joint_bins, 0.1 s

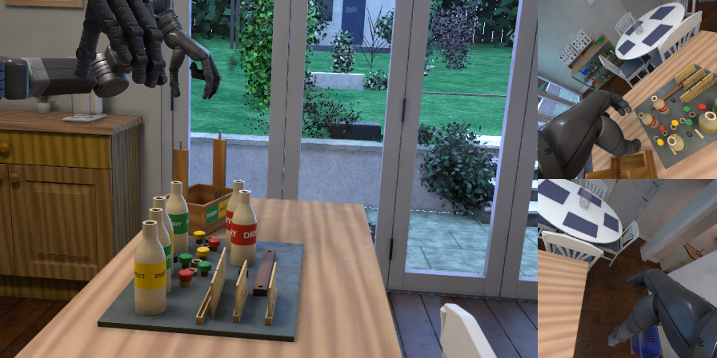R joints 114 38 -82 70 -109 94 -132, 595 -287 460, 0 0 -100, 94 -34 0, 96, tips 15 -12 123, 21 106 124, 4 106 125, -13 107 122, -28 104 102. L joints 87 65 -49 107 74 -97 37, 462 348 386, 0 0 -100, -100 -4 0, 54, tips 15 -12 124, 24 -80 125, 6 -83 125, -10 -40 66, -21 -39 60. Torso joints 324. Base. Camera 898 -899 494, -19 96 -23, 98 21 4

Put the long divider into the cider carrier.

128 128 128 128 128 128 128 255 128 128 128 128 128 128 128 128 128 128 128 128 128 128 128 122 122 124 131 119 132 138 91 128 126 128 128 131 128 128 131 128 128 128 128 128 128 128 128 128 128 128
